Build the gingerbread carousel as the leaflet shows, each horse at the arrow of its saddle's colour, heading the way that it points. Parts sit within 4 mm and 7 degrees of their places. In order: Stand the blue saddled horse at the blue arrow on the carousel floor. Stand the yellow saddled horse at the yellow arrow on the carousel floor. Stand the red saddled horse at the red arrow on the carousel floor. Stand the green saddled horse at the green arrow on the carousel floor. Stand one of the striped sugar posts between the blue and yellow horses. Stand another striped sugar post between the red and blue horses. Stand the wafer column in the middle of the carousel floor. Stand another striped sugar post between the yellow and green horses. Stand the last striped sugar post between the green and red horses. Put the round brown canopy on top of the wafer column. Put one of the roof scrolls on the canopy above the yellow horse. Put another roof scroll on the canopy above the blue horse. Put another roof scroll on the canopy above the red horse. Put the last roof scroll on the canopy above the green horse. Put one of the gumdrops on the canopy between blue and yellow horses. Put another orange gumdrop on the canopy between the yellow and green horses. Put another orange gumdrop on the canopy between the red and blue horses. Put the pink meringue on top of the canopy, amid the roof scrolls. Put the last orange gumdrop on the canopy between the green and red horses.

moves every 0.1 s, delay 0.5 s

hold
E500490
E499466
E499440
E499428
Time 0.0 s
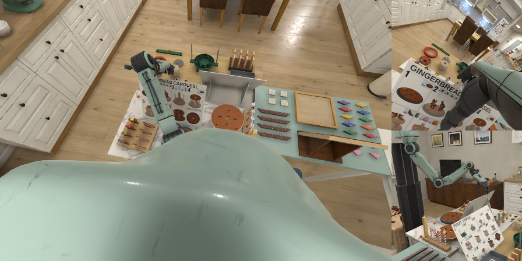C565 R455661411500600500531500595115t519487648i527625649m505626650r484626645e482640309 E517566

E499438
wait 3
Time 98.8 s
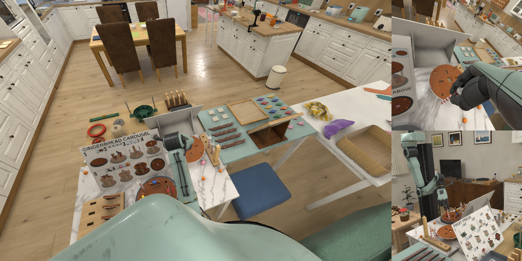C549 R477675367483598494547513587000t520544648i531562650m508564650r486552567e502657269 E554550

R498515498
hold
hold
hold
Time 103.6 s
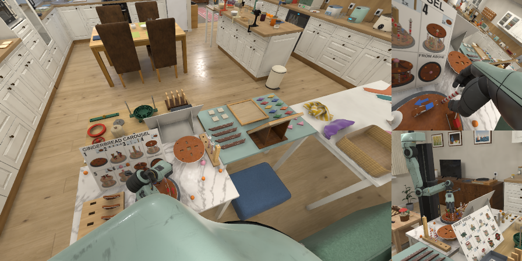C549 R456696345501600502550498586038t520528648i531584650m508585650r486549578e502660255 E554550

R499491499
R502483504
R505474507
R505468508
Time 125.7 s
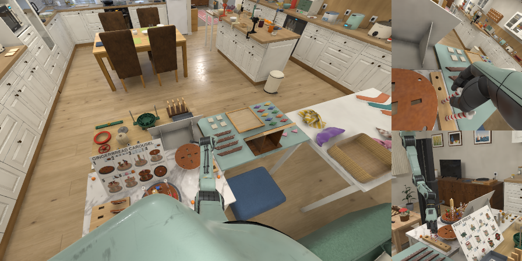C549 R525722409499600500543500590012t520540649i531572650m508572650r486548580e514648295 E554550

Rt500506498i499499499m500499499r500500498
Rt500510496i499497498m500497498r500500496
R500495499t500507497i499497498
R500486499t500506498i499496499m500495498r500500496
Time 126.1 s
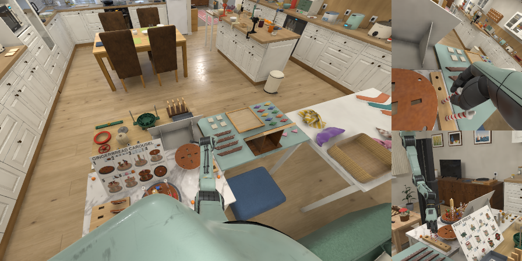C549 R525722409499600500543500590004t520544649i531566650m508567650r486548580e514648295 E554550

R500477499500498500500r500500497
R500470499499493501500r500500497
R498462497499487502500t501507498r500501497
R495454493498481503500t501509498r500501497
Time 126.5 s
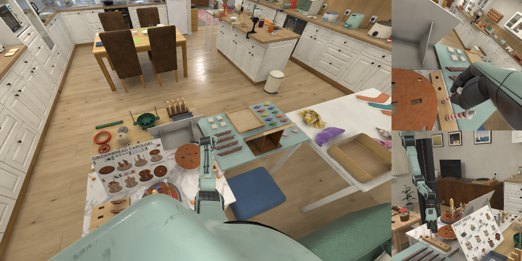C549 R525722409499600500543500590002t520546648i531566650m508568650r486548577e514648294 E554550

R490452485497476503500t501510497i500496498r500501497
R485454477497472504500m499495498r500501497
R479462469496470504500
R475472464495469503500i499496499r500501498
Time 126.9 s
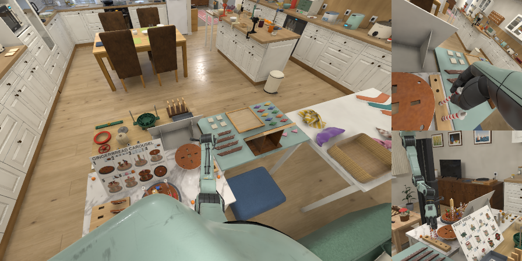C549 R525711408499600500536501593002t520545648i530565650m509567650r486549573e515649292 E554550

R472483461494470502500
R470490460494470502500
R469495459494469502500
R469498457494470501500
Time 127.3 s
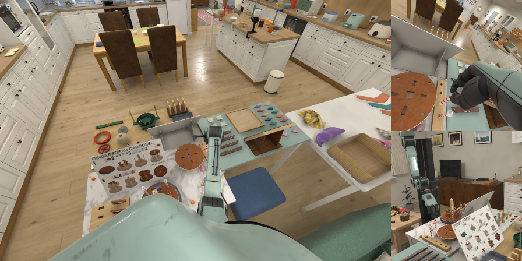C549 R519690400495600496498504600000t520546648i531564649m508567650r486550569e517651288 E554550

R467500456494470500500
R465501455494470500500
R463500455494471499500
R461500454495473498500
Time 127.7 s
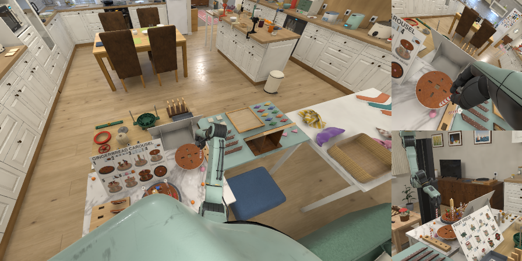C549 R507683382498599488454510588000t520546648i531564650m508567650r486551567e516653284 E554550

R459501454496479499500
R459501455497487500500
R458500457498494500500
R457500458
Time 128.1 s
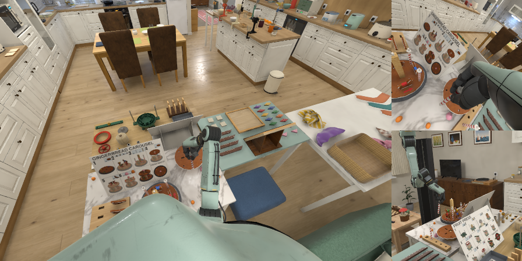C549 R492683363506598481420516558000t520546648i531564650m508567650r486551567e512655280 E554550

R455501459
R454502460
R454507462
R455513463
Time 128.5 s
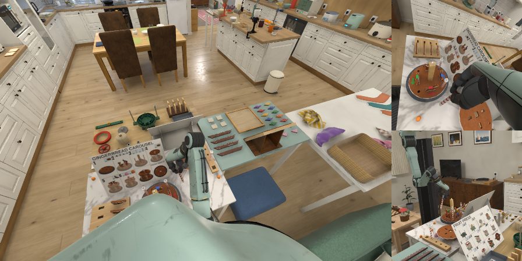C549 R474683343514597481408520533000t520546648i531564650m508567650r486551567e507657269 E554550

R459523466
R465536471
R474544478
R484548486
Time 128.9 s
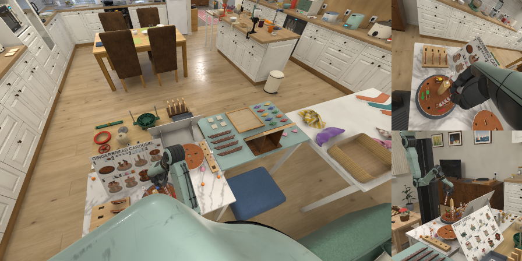C549 R454683325515597480408521532000t520546648i531564650m508567650r486551567e506659259 E554550

R492543493
R497532497
R499519499
R500508499
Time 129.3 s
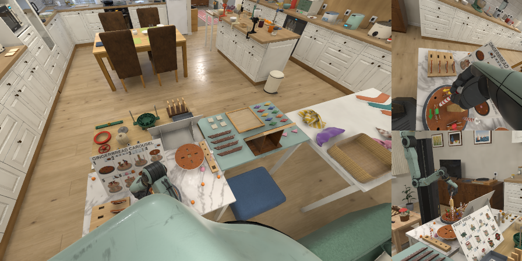C549 R437696312515597480408521532000t520546648i531564650m508567650r486551567e508660251 E554550

Rt499506499i499497499r500501500
Rt499505499i499498499
hold
Rm500496498
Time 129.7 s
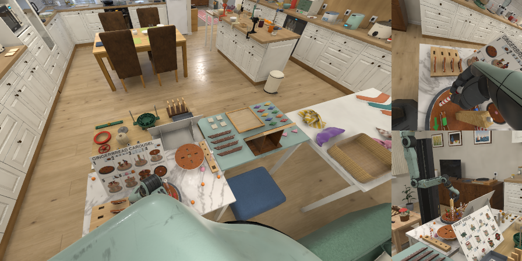C549 R434712308514597479408521532000t520546648i531564650m508567650r486551567e509660249 E554550

hold
hold
R501504500500500502500
R501508501500500503500
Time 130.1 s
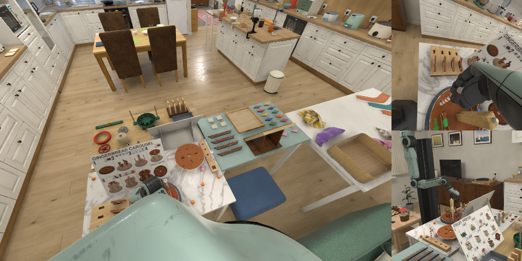C549 R434713308514597480408520533000t520546649i531564650m508566650r486552567e509660248 E554550

R501507501
R500505500
R500503500
R500502500
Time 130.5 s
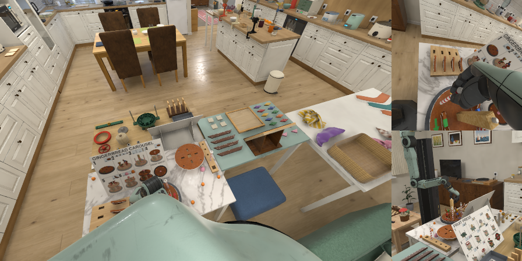C549 R434714309513597480407519533001t520546649i531564650m508567650r486552567e510660248 E554550

R499502501
hold
R500500500502500502500
R502500498504500503500
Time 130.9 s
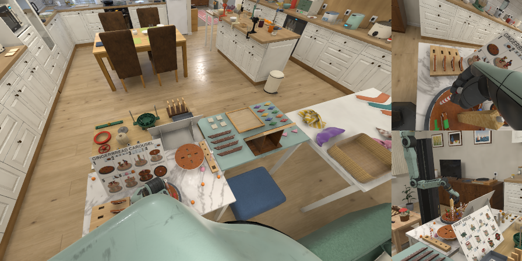C549 R434717309511597480407518533001t520546649i531564650m508567650r486552567e510660247 E554550

R504500494507500504500
R506501490509500506500
R508501488509500507500
R508502488509500506500t499507498m500495498
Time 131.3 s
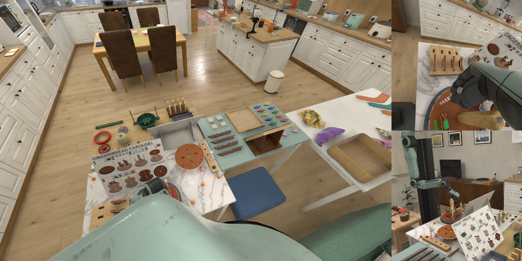C549 R434717309510598481407516533001t520546649i531564650m508567650r486552567e511660247 E554550

R506504491507500505500
R504506495504500503500
R502506497i499497499
R501506499
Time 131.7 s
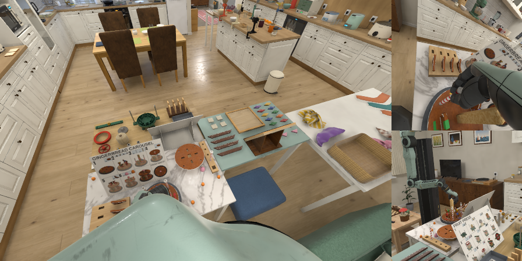C549 R436718306502600493406505534001t520546649i531564649m508567650r486552567e518660237 E554550

hold
hold
R500502499t500508497m500494497
hold
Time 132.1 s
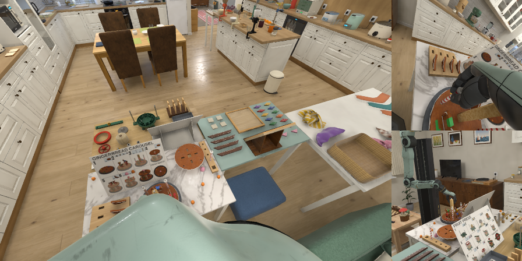C549 R437720304498600500406498534000t520546649i531564650m508567650r486552567e523659231 E554550

hold
hold
Rt500504499i500498500m500497499
Rt500500501i500501500m500500501
Rt500499500m500501500
